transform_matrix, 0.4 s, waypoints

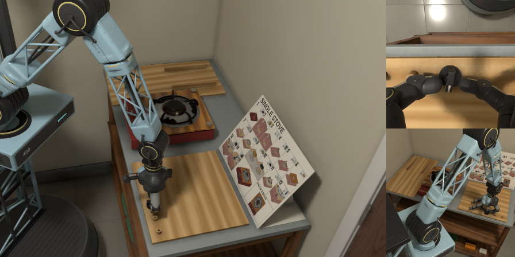R 589 53 34, 0 -1 -100, -57 82 0, 24, tips 0 -25 158, 30 122 159, 0 22 160, -30 125 157. Base. Camera 999 -851 1247, -23 72 -65, 93 37 8
matrix: -0.822 -0.570 -0.003 0.589 -0.570 0.822 -0.006 0.053 0.006 -0.003 -1.000 0.034; gripper: 0.024; thumb: 0.000 -0.025 0.158; index: 0.030 0.122 0.159; middle: 0.000 0.022 0.160; ring: -0.030 0.125 0.157
base: 0.000 0.000 0.000

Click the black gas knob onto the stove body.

matrix: -0.821 -0.570 -0.001 0.589 -0.570 0.821 -0.005 0.053 0.004 -0.004 -1.000 0.032; gripper: 0.020; thumb: 0.000 -0.022 0.158; index: 0.030 0.126 0.156; middle: 0.000 0.019 0.159
